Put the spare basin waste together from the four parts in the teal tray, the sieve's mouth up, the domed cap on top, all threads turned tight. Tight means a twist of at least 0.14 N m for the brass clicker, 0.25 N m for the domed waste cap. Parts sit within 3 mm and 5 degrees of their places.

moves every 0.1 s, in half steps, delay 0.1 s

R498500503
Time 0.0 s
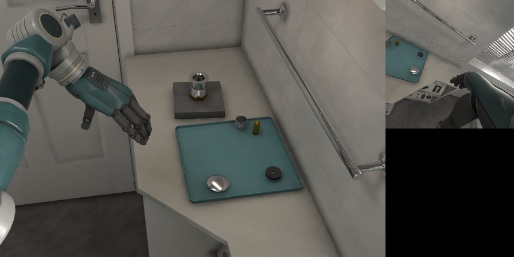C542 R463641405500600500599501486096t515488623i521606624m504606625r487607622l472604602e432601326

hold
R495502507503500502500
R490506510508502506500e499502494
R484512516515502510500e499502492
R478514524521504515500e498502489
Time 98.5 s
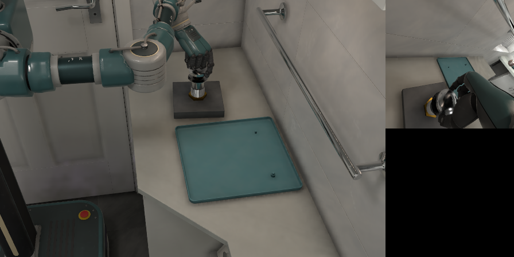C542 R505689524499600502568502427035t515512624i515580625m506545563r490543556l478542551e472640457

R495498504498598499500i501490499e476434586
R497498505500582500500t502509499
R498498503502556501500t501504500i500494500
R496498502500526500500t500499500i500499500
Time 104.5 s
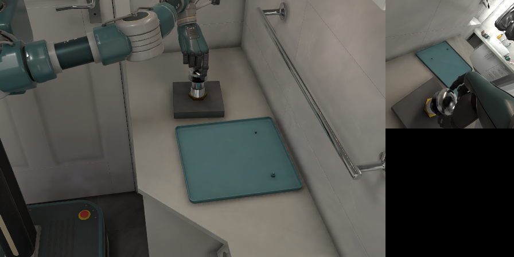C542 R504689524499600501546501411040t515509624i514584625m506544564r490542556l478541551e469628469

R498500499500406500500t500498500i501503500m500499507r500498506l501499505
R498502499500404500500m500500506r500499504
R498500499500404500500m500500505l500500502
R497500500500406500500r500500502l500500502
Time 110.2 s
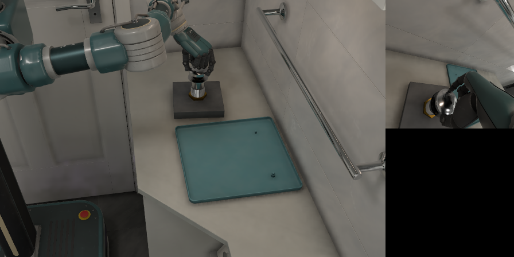C542 R504689524499600501591501458033t511513624i515578625m506545563r490543556l478541551e472623452

R498498506500522500500t511531493
R499500502500494500500
hold
hold
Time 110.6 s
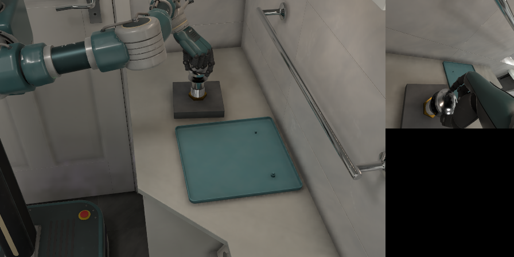C542 R504689524499600500588501452033t512513624i513578625m506545563r490543556l478541551e472623454

hold
hold
R499500502500500500500
hold
hold
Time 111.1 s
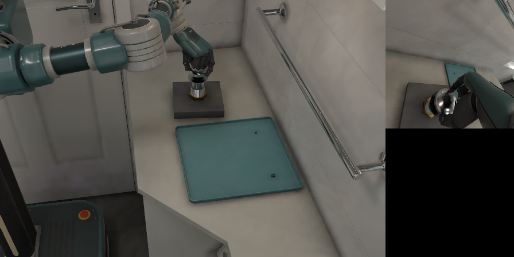C542 R504689523499600500589501455033t514513624i513578625m506545563r490543556l478541551e472623453

hold
Rt505521497i503480497
R499498504500500500500t501505500i500495500
R499498504500498500500t500499500i500501500
Rt501499500i500501500
R498500503501498498500t501499500i500501500
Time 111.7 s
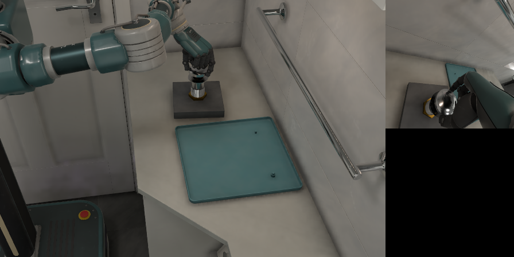C542 R504689524499600500590501456036t513511624i513580625m506545563r490543556l478541551e472623453

R496498502t501498500i500502500
R497488500500498500500t501494500i500506500m500499503r500499502l500499502
R497474500t501491500i501513500m500500506r500497503l501497503
R490452500i502510500m500500506r500498506l501498505
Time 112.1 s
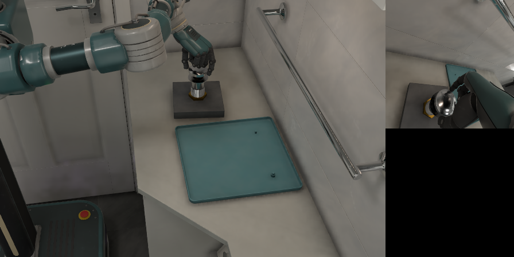C542 R504687524499600501591501458043t514507624i513585625m506544565r490542557l478541552e472623452

R477434498i502505500m500500506r500499504
R450426494t501499500i501500500m500499505l500500503e489454487
R426434490m500499504r500500502e488452486
R418450488t500501500r500500502l500500502e483446490
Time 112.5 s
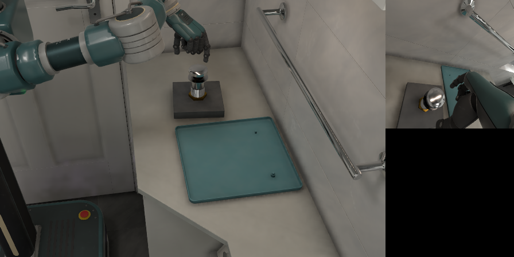C542 R497673523500600501591501458052t515501624i515592625m506543572r490540562l478539557e470616450

R424468490r500500502e482450497
R444482492r500500502l501500502e487464498
R466490496r500500502e492478501
R484496498r500500502e494488501
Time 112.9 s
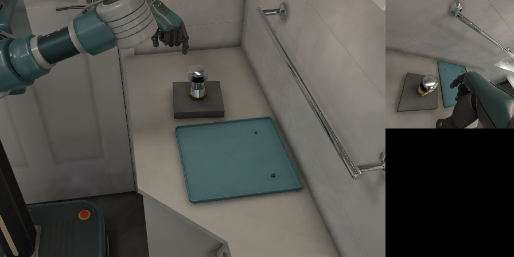C542 R483666520500600501591501458051t515502624i515592625m506543574r490540564l479539559e467605448

hold
R496500502
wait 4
R498498503
hold
hold
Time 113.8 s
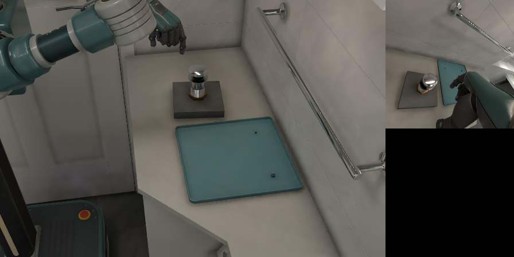C542 R482666520499600501591501458051t515502624i515592625m506543574r490540566l479539559e466604448

hold
hold
hold
hold
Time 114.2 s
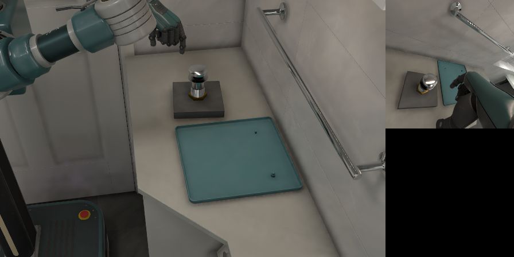C542 R482666520499600501591501458051t515502624i515592625m506543574r490540566l479539559e466604448

hold
hold
hold
hold
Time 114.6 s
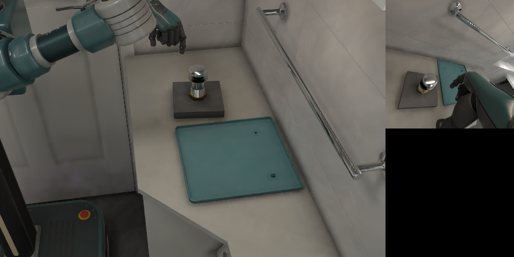C542 R482666520499600501591501458051t515502624i515592625m506543574r490540566l479539559e466604448

done
